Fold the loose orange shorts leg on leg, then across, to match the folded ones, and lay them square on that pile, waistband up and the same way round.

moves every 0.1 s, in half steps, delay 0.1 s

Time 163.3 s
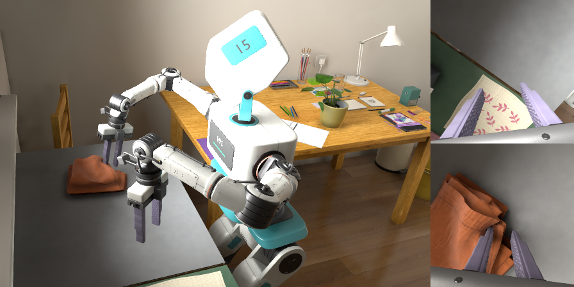C529 R410734605485598487575520563024e462665676 L467701474500600500539500592069e533647441

R495506497495500505495
R495506495497500505500
R495506495497500505494
R493504496
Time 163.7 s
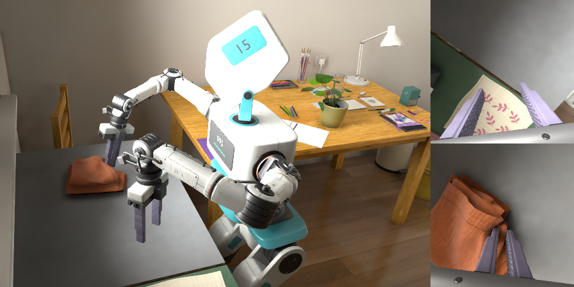C529 R410734604481597484574525562010e464666678 L467701474500600500539500592069e533647441

R493504496498500500495
R493504496500500500495
R495508497
hold
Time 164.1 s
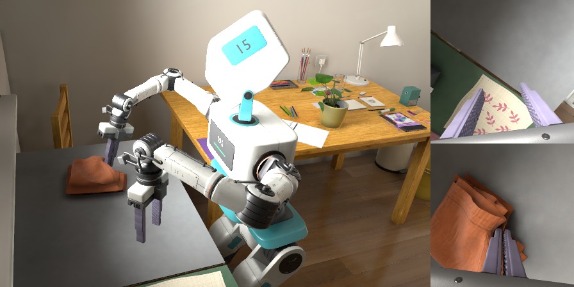C529 R409733603480596483574526562004e463666678 L468701474500600500539500592069e533647441

hold
hold
R496512501500500498490
R499512502
R501512506
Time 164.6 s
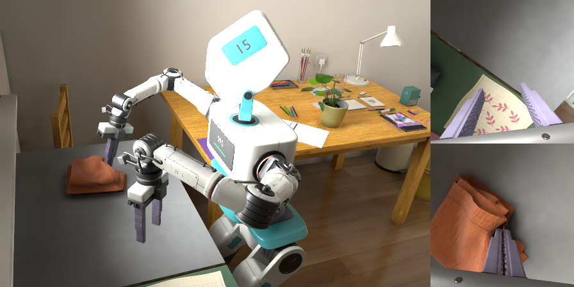C529 R409733603480596483574527562003e463665678 L468701474500600500539500592069e533647441

R504512509
R507512511
R509512512
R509512512503502497500
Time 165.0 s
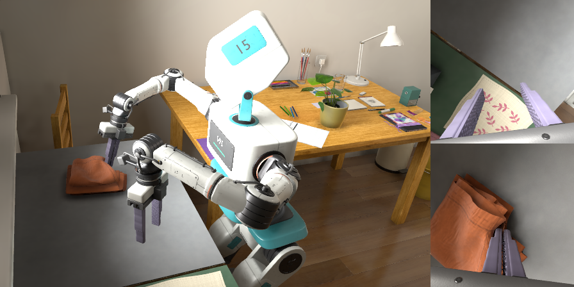C529 R409733604479596482574528562003e464666679 L467701474500600500539500592069e533647441

R511512512
R511512512
R512510514
R512510514
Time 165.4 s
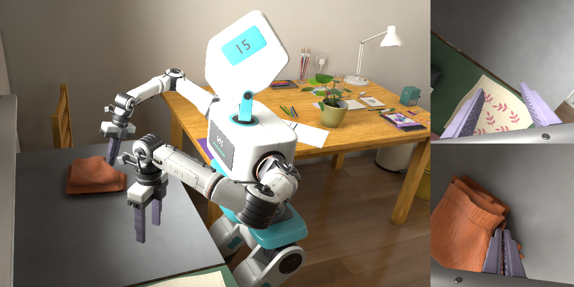C529 R410733605479596482574528561003e466667680 L467701474500600500539500592069e533647441

R511512512
hold
hold
hold
R507506504
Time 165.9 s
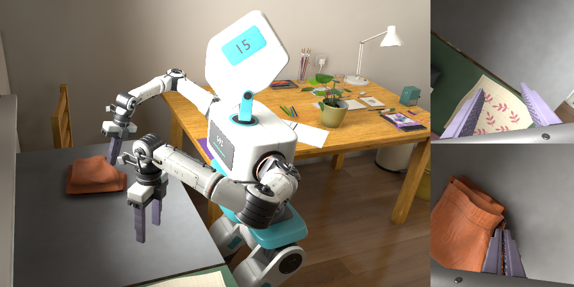C529 R411733606479596482574528561003e467667681 L467701474500600500539500592069e533647441

R509502502
R508500500
R506496499
R510498498500502500500
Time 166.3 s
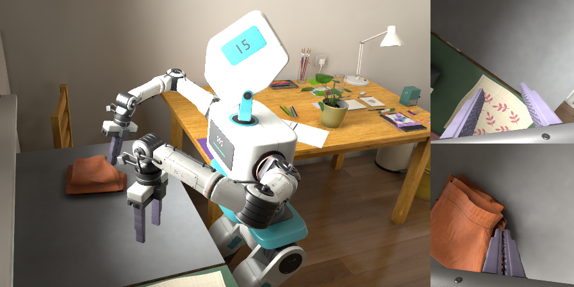C529 R412732606480596483575526561003e467667681 L467701474500600500539500592069e533647441

R512500497500506500500
R512500497500508500500
R513498495500508498500
R513498495500506498500
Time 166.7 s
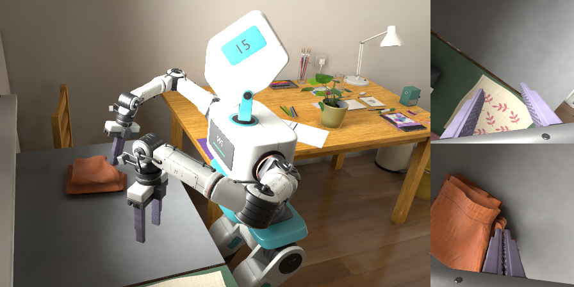C529 R414732606479596484577526558003e467667681 L467701474500600500539500592069e533647441

R513500495500506500500
R513500495500508500500
R512500497500508500500
R511500495500506500500
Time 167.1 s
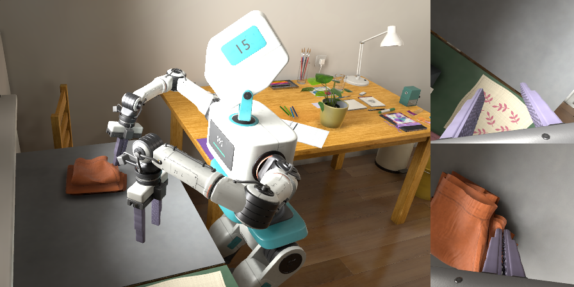C529 R417732605479597485580526553003e467667681 L467701474500600500539500592069e533647441

R511500495500506500500
hold
R504500499500502500500
hold
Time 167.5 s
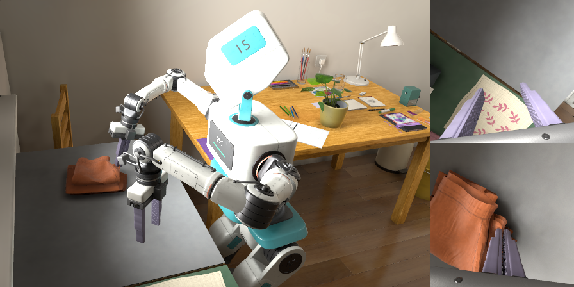C529 R419732604478597486582526551003e467667681 L467701474500600500539500592069e533647441

hold
R500504500503500495500
R500508500504500493513
R505508503506500490500
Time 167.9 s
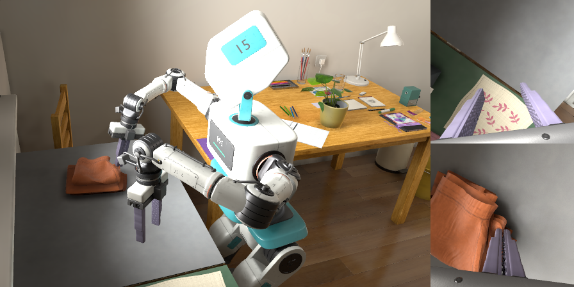C529 R419732604480597488583523551003e465666680 L467701474500600500539500592069e533647441

R510506506507500488525
R512506507507500488500
R510502506506500490504
R512502507506500490500
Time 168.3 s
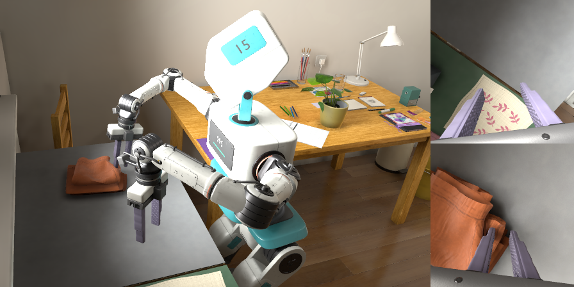C529 R421733605488599492584515552032e463665678 L467701474500600500539500592069e533647441

R512502507
R515502509501500498500
R515500511
R517500510
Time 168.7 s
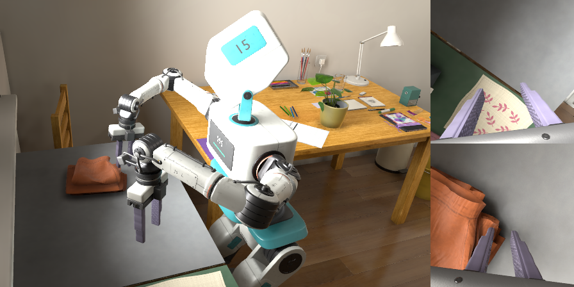C529 R424734607491599494585510552032e463665678 L467701474500600500539500592069e533647441

R517496510
R515476511499500502500
R512454507497500505500
R494450493497498505500e505482503
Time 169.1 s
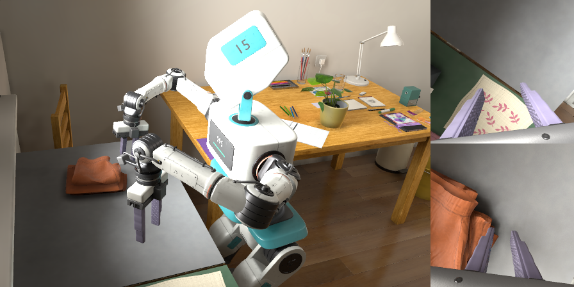C529 R427730609490599493585512552032e467666681 L467701474500600500539500592069e533647441

R476456477499494502500
R468460469499492502500
R470464472499494502500
R482476484
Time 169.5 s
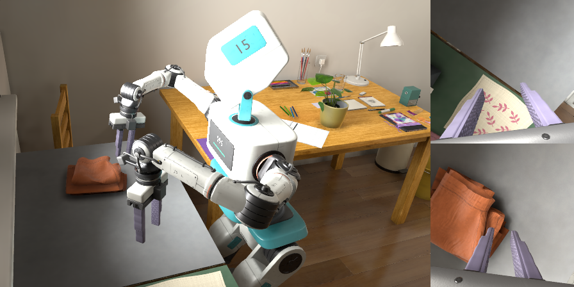C529 R423721604487599491582515555032e465662679 L467701474500600500539500592069e533647441

hold
hold
R498500500
hold
R497500497500498500493
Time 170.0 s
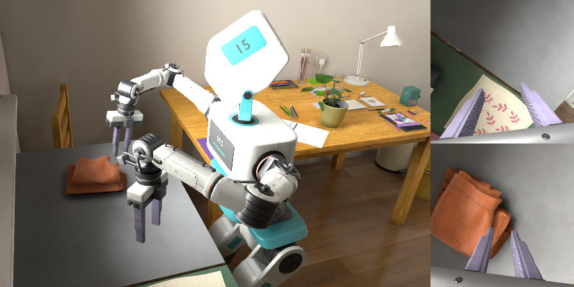C529 R421718603487599491582516556032e463660677 L467701474500600500539500592069e533647441

R480500476498492500500
R458498455499488502488
R449498445499486502500
R449496443497486503495
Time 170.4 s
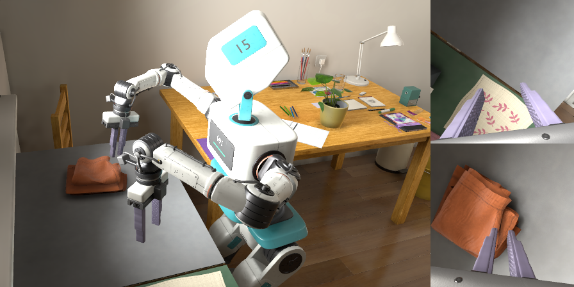C529 R417718598487599490579517560020e459659672 L467701474500600500539500592069e533647441

R449498443497486505500
R449498445497486505495
R449496445497486503500
R449496445497486503500e472490445
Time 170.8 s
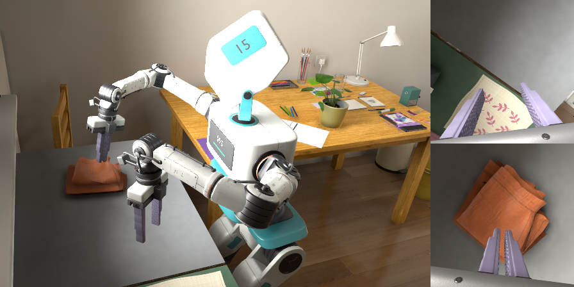C529 R404718584487598486570519568009e449656658 L467701474500600500539500592069e533647441

R449498445497486505500e476490446
R449498445495486505491
R452500446497486505500
R454502450497486505500
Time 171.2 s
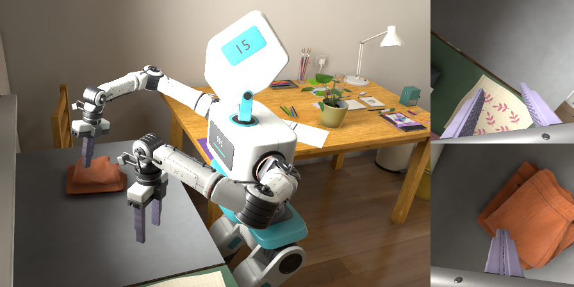C529 R393717572486597482562522575000e443655645 L467701474500600500539500592069e533647441

R460508454497488503500
R465516459499490502500
R470520462499492502500
R473520466499494502500
